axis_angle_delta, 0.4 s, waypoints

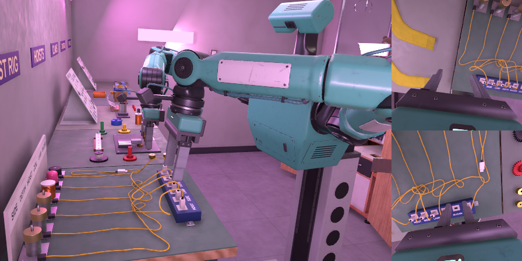R 534 -125 147, 4 2 -100, -18 -98 -3, 28. L 585 259 219, 15 -2 -99, -11 -99 1, 70. Base. Camera 811 878 480, -39 -88 -26, -92 39 6

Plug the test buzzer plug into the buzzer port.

right position: 4.9 -7.8 -2.2; rotation: 0.18 0.98 -0.06 25.1; gripper: 2.9
left position: 0.0 0.0 0.0
base: 0.0 0.0 0.0
